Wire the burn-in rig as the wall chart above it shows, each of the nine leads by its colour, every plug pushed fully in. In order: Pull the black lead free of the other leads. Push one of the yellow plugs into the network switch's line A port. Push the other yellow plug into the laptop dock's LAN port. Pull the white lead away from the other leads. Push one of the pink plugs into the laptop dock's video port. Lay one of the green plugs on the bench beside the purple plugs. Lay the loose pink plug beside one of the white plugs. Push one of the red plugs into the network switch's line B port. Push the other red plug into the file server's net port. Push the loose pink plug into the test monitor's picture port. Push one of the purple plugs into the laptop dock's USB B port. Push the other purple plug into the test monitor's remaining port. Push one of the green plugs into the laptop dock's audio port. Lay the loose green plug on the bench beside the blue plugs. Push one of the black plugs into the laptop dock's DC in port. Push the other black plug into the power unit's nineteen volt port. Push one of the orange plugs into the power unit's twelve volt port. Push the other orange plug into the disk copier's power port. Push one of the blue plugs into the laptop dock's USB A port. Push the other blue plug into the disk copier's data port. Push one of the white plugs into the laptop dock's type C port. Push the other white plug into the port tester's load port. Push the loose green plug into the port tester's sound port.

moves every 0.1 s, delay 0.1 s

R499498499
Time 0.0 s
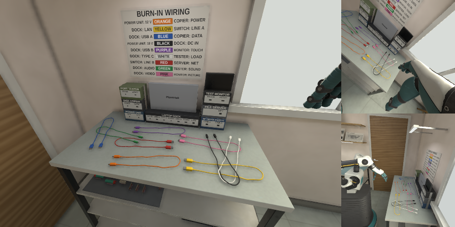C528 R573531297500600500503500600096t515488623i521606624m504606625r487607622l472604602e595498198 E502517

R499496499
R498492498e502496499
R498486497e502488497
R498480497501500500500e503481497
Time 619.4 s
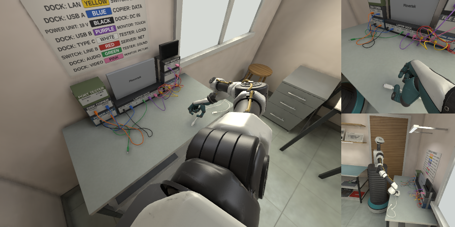C549 R541666385476585453417507556011t517529606i518565607m506544574r490540566l479539560e568577332 E444548

R499507494505495503500
R498501496502498501500
hold
R499497498
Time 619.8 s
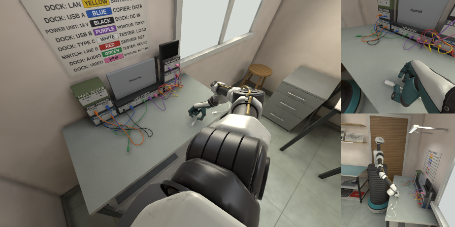C549 R542670383475587457414500550011t517529606i518565607m506544574r490540566l479539560e568583330 E444548

hold
R497500494
R494505486501501500500
R493509483501502500500
R495509488
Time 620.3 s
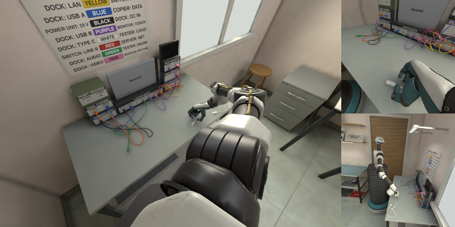C549 R541671381475587457414500551011t517529606i518565607m506544574r490540566l479539560e569581329 E444548

R496508494
R498505497
R498503498
hold
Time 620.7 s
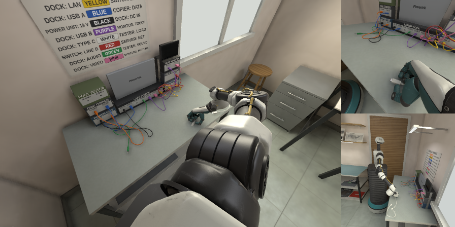C549 R540676379474587458415500552011t517529606i518565607m506544574r490540566l479539560e570583328 E444548

hold
hold
Rt500504500i500495500
hold
Rt500504500
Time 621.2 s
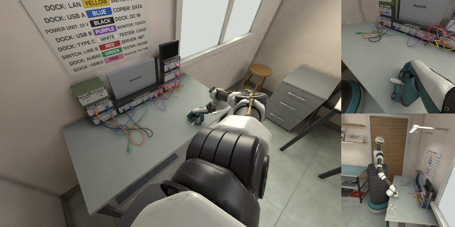C549 R540676379474587458415500552010t517529606i518564608m506544574r490540566l479539560e570584328 E444548

Ri501495500
Rt500502500
Rt500502500i500495500
Rt500501499i500498498
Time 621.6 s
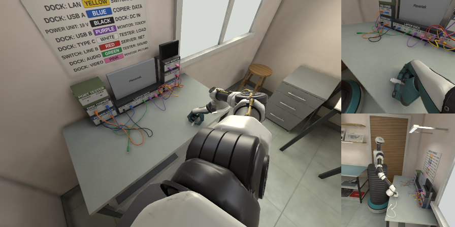C549 R540676379474587458415500552003t517533606i519558608m506543574r490540566l479539560e570584328 E444548

Rt501509495i502490494m500500498r500500498l500500498
Rt502517490i503484489m500500497r500500497
Rt503520488i504482487m500500497r500500497l501500497
Rt502519489i503481488m500500497r500500497
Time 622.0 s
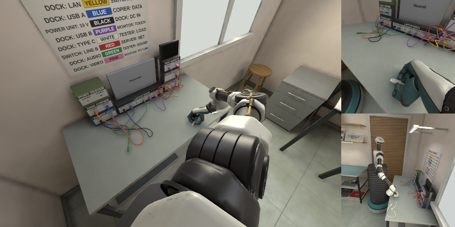C549 R540676379474587458415500552002t518534606i519557608m506544572r490540565l479539558e570584328 E444548

Rt502515492i502485491m500500497r500500497l501500498
R499497498t501511495i501489494m500500497r500500497l500500498
R499495498t501510495i501490494m500500497r500500497l500500498
R499493498m500500497r500500497l500500498
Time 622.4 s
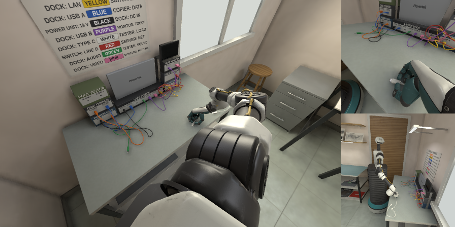C549 R540676379474587458415500552002t517534606i518557608m507544568r490540561l479540555e570584328 E444548

R499490499m500500497r500501497l500501498
R499490498
R499493498m500501498r500501498l500501498
hold
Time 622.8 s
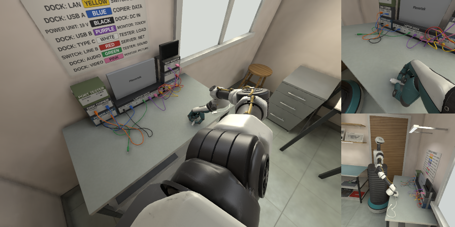C549 R540674379474587458415500552002t517534607i518557608m507544565r490540558l479540553e571580329 E444548

hold
Rm500501499r499502499l500501499
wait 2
R498496497
hold
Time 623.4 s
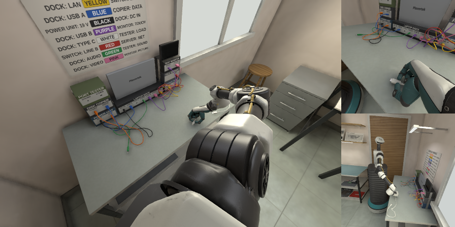C549 R540673379474587458415500552003t517534607i518557608m507545563r490542556l478542551e571580329 E444548

hold
hold
R498493499497501498500
R497489500494502497500
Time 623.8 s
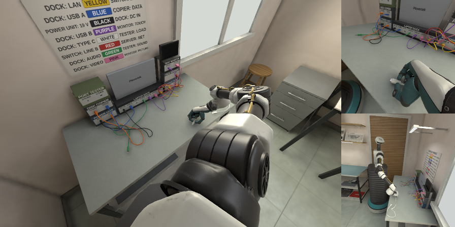C549 R539673378474587458415500552003t517534607i518557608m507545563r490542556l478542551e571579329 E444548

R495483501490504494500
R493479500487506492500
R489476501484508489500
R484476502483511488500
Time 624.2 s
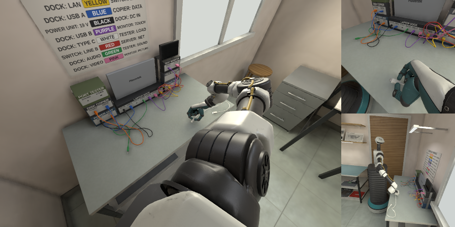C549 R538666379479581446419517557003t517534607i518557608m507545563r490542556l478542551e570574332 E444548

R480479502483513486500
R478484501484514485500
R476488500487516485500
R475492500489517485500
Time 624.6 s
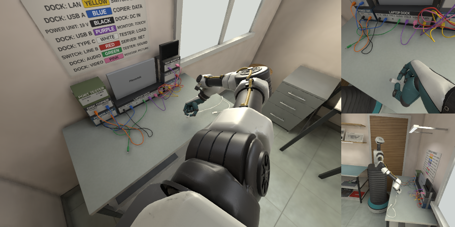C549 R530659380482570431437546563003t517534607i518557608m507545563r490542556l478542551e568567335 E444548

R474495499491518484500
R473497499493520484500t501511494i502489493r500501500
R473497499496521484500t502513493i503487492
R473498498498521485500t502515491i503485490
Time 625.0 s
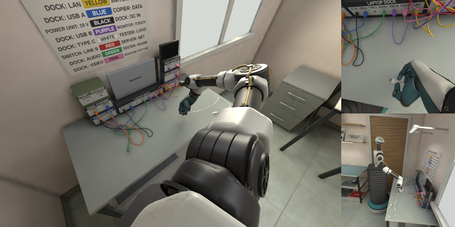C549 R519658380479566428468565569003t517534607i518557608m507545563r490543556l478542551e566565336 E444548

R474498497501522486500t502517490i504483489
R474499497503523487500t502519488i504482487
R474499497506523488500t502519489i503482488
R474499498508523491500t502519488i504482487
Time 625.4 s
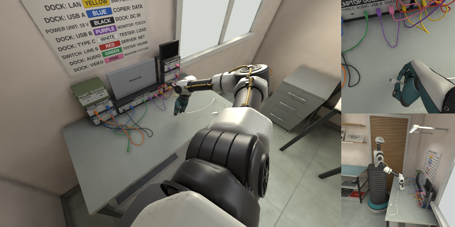C549 R507658380471572437504567575003t517534606i519557608m507545563r490543556l478542551e567565336 E444548

R476498499510522493500t503521486i504480485
R476498500512522495500t503519488i504482487
R475498502515522496500t502517490i503483489
R475498504517521497500t503519488i504482487
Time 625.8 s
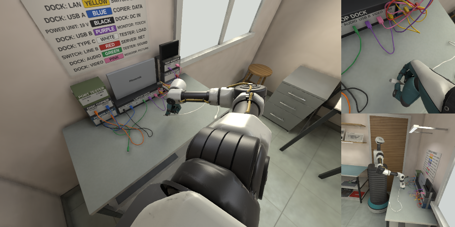C549 R497659381462584460535553578003t517534607i518557609m507545563r490543556l478542551e568579331 E444548

R475498507518520498500t503521486i504480485
R475499509518519498500i504480485
R475500511518518498500
R475501512518518497500t503521487
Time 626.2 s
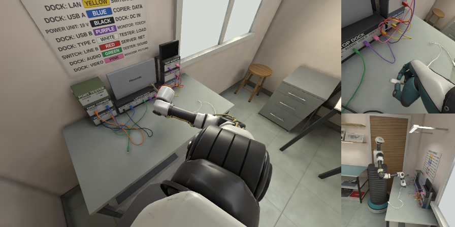C549 R486658386458590495558532575002t517534606i519557609m507545563r490543556l478542551e557608319 E444548

R476502512518518496500
R477503512517517495500
R480503511515515495500
R484502509513512496500
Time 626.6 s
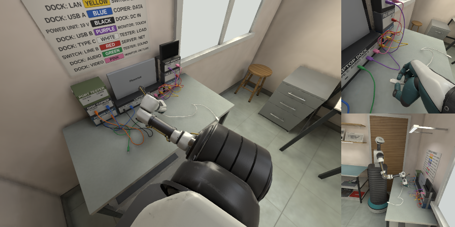C549 R477659393465590527577511563002t517534607i519557609m507545563r490543556l478542551e532626307 E444548

R489502505509508496500
R493501502506505497500
R496499501t503517490i503483488m500500499r500500499
Rt502513493i502487492r500501499l500501499
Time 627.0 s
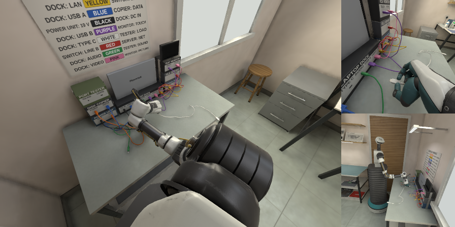C549 R473660396473587541584500555002t517534607i519557609m507545563r490543556l478542551e519629303 E444548

R500499499501500500500t502509495i502490494l500500499
hold
Ri500490493l501500501
hold
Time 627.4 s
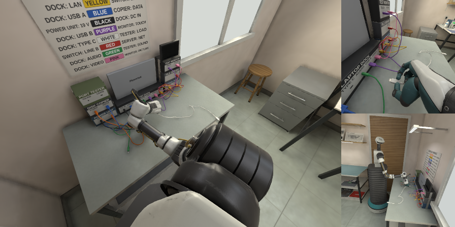C549 R473660396473587542584500555002t518534606i521557609m507545562r490544555l478542550e518629303 E444548

hold
R501498499
R502499500
hold
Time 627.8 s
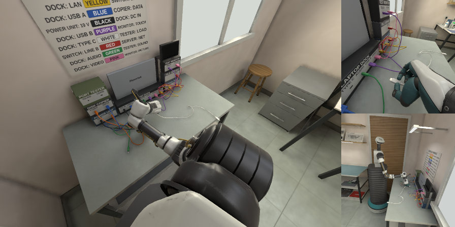C549 R473660396473587542584500555003t518534607i518557608m507545562r490544555l478542551e518629303 E444548

hold
hold
B499497505
B495490518
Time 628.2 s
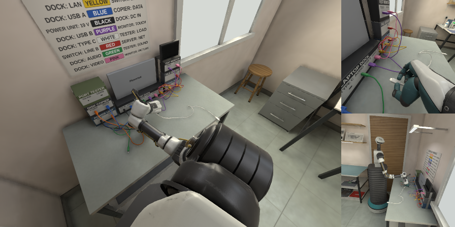C549 R473660396473587542584500555003t518534607i518557608m507545562r490544555l478542551e518629303 E444548

B492481534
B490475544
B490475544
B492481533
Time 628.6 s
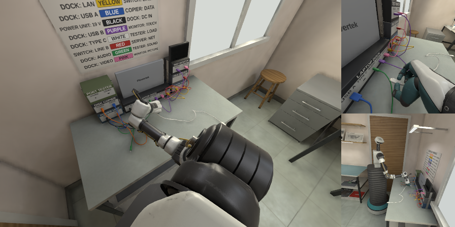C549 R474660397473587542584500555003t518534607i518557608m507545562r490544555l478542551e519629302 E444548

B496491516
hold
hold
hold
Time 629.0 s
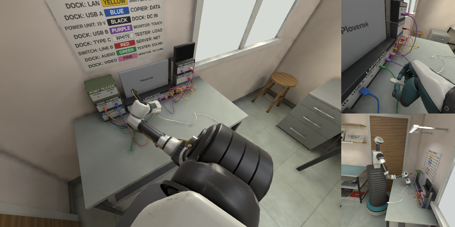C549 R472660395473587542584500555003t518534607i518557608m507545562r490544555l478542551e518629302 E444548

hold
hold
hold
hold
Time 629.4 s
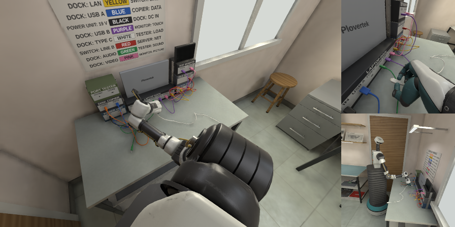C549 R473660396473587541584500555003t518534607i518557608m507545562r490544555l478542551e518629303 E444548

hold
hold
hold
R497499505501502499500
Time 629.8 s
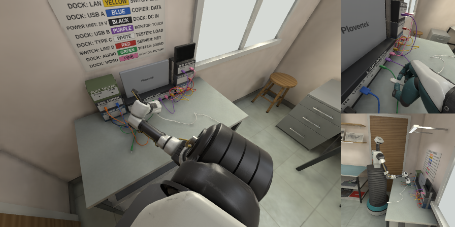C549 R473660396473587542584500555003t518534607i518557608m507545562r490544555l478542551e518629303 E444548

R494501510502503498500
R489506516502503498500
R486511520501502498500
R486512521t500511494i502489493m500500501r500499500l500499500
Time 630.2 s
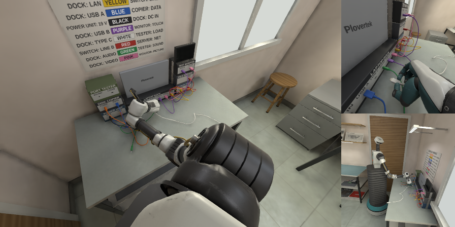C549 R470662402477587544586497552003t518534607i518557608m507545562r490544555l478542551e512627305 E444548

R488511519500501500500t501513493i503487492
R492508513t501515491i503485490
R495505508t502517490i504483489
R498502503t501517490i503484489
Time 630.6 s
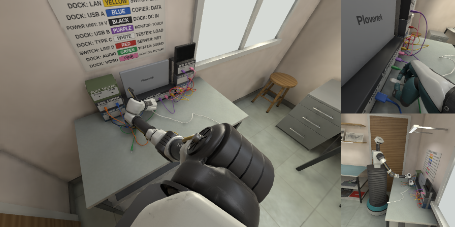C549 R466668409478587544586496551003t518534607i519557608m507545563r490543556l478542551e503622310 E444548

Rt500512493i502488492m500500499r500501499l500501500
Rt500510495i501490494
hold
Rl501500500
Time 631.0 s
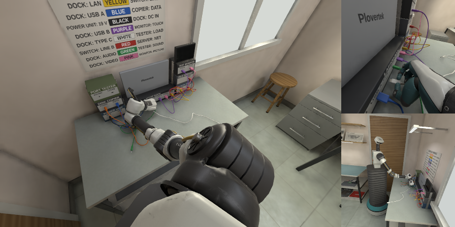C549 R465668410478587544586496551003t516534607i518557609m507545562r490544555l478542550e501621310 E444548

hold
hold
hold
hold
Rt502510495i502490493m500500501r500499501
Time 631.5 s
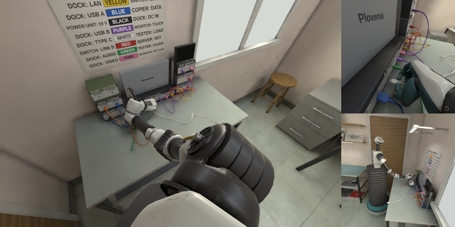C549 R465668410478587544586496551002t517534606i518557609m507545562r490544555l478542550e501621310 E444548

hold
R500497500
R500496503500501499500
R499496505500501498500
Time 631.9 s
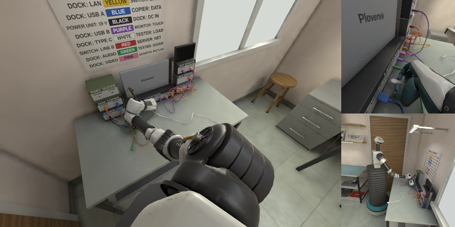C549 R465668410478587544586496551003t517534607i518557608m507545563r490543556l478542550e501621311 E444548

R498497505
R498498503
R498497503
R498497503
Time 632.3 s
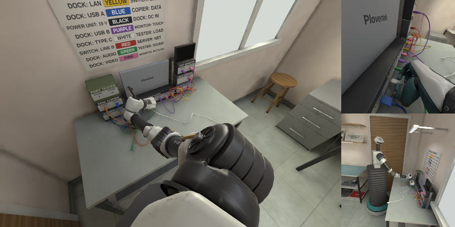C549 R465668412480587544586495550003t517534607i518557608m507545563r490543556l478542550e498619312 E444548

Rt502512494i502488493
Rt503514492i503486491
Rt504516491i504484490
Rt504518490i504482488
R498497501t504521487i505480485
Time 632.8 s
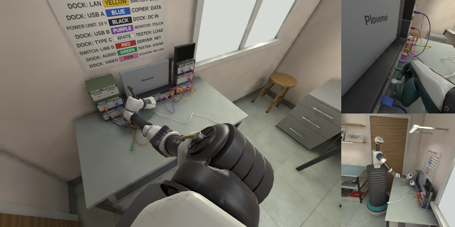C549 R464668413480587544587495550003t516534606i518557608m507545563r490543556l478542550e497618313 E444548

R496497502501500500500
R494496504
R493496506
R492496508
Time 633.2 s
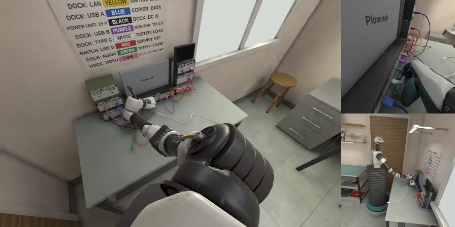C549 R464668414480587545587494550002t516534606i518557608m507545563r490543556l478542550e496617314 E444548

R492496509500500500500
R492496508
hold
R495497504
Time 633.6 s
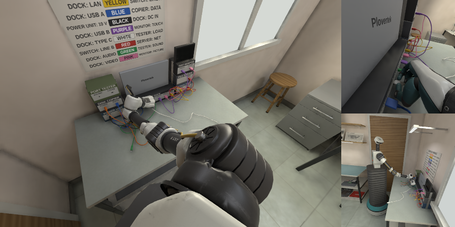C549 R462667416481588544587494549002t513534606i518558608m507545563r490543556l478542550e493614316 E444548

hold
hold
hold
R500498497501500500500
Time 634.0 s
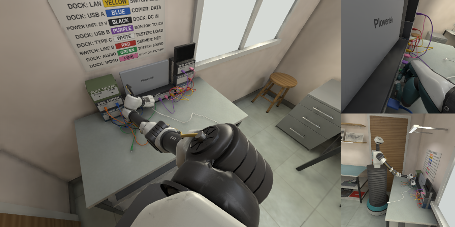C549 R462667417481587544587494549002t514534606i518557608m507545563r490543556l478542550e493614316 E444548

R504498492t508521487
R506498489
R506497488t506520487i504482487
R504497492t504519488i504485490
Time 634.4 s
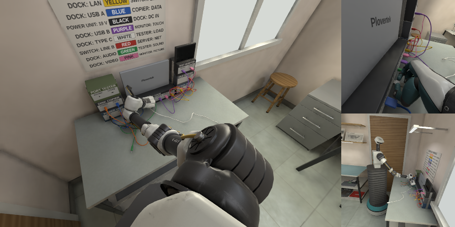C549 R464667414481587545587494549003t518533608i519556608m507545563r490543556l478542550e496617313 E444548

Rt502516489i501492497m500500499r499501499
Rt499509494i499501507
Rt499510494
Rt500511493i499500506m500500501r500499501l500499501
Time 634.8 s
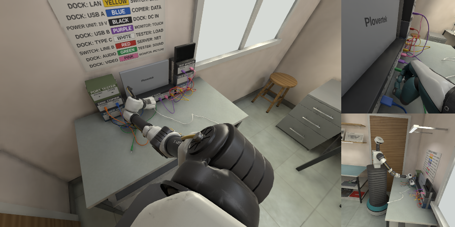C549 R464667413481587545587494549000t519538607i521545598m507545562r490544555l478542550e498619313 E444548

Rt501514491i500498504m500499502
Rt500513492i499500505m500499503r500499502l501499502
Rt500512494i499501506m500499503r500499502l501499502
Rt500509495i499503507
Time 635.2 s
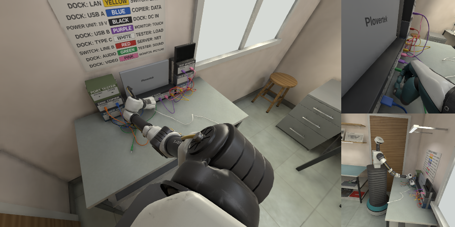C549 R464667413481587545587494549000t518537609i521544599m507544564r490542557l478541552e498618313 E444548

R503494495500499499500t500505497i498506508m500500502r500499502l501500502
R505491493501497499500i498507507m500500504r500499504l501499503
R504492494m500499506r500499505l501499504
Rt500506496m500500506r500499505l500499504
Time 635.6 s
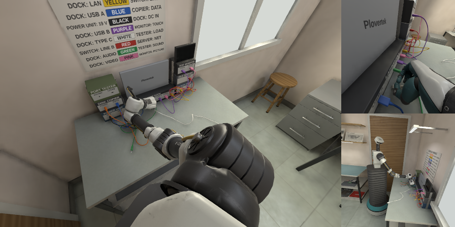C549 R466665411480587545585493551000t518536611i521546602m507544568r490541561l479540555e500620311 E444548

Ri499504506
Rt500509495i499502505m499500500r501500500l500500501
Rm500500498r500501498l500501498
Rt501506495i499504505m500500498l500500498
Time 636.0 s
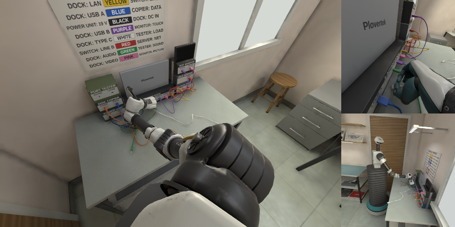C549 R466665411480587545585493551000t517537611i521546602m506544572r490540564l479539558e501621311 E444548

Rt501506495m500500501r500500501l501500500
Rl501499502
Rt500508494i499503504
hold
Ri499502504m500500499r500500499l500501499
hold
hold
Rm500500499r500500499
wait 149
R504500497501498501500
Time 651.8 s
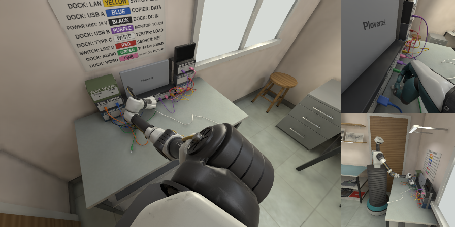C549 R466665411480587545585493551000t517537611i520547602m506544571r490541563l479540557e501621311 E444548

R508502495501495503500t501506495i499505505m500500501
R511503494501494503500t501501495i498510505m500500502r500500502l500499501
R509502495501494503500t501497496i498513505m500500502l500500502
R509502494501494504500t500494498i498510502m500500502l500500502
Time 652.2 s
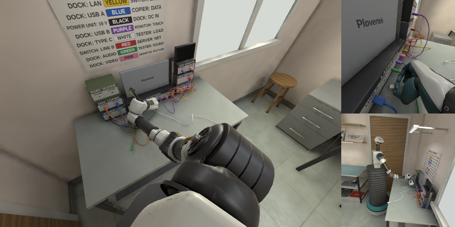C549 R468666410475586545583495556000t517538609i520551606m507543572r490541563l479540557e507624309 E444548

R509502495502494504500t500495500r500500502
R509503494502495503500
R509503494501495503500
R509502495501494503500
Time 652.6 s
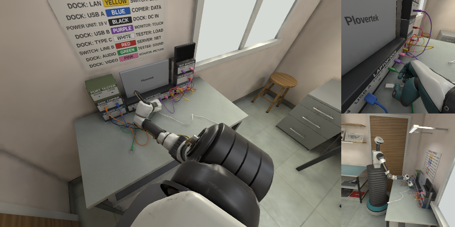C549 R471668408467584544578497563005t518533607i518561608m507543574r490541566l479540559e517626307 E444548

R508502495501494503500
R505501496
hold
R499498499500500501500
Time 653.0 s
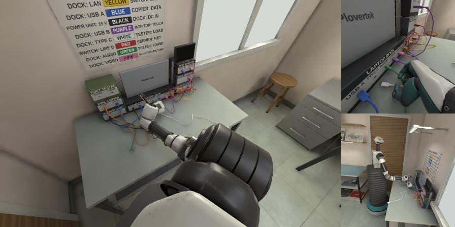C549 R474670406461582542573500568005t518532607i518561608m507543574r490541566l479540559e524628305 E444548

hold
hold
R494505507
R489510513500501500500
